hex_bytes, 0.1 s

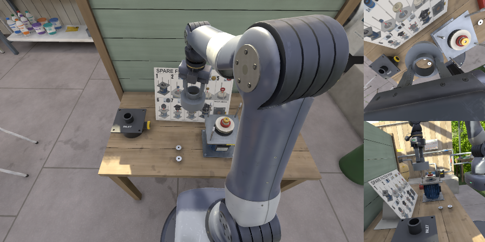R 47 468 485, 0 100 0, 94 0 -33, 54. Base. Camera 799, 0 81 59, 100 0 0

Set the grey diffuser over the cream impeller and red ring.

7F28F47388007F57CE983800800800
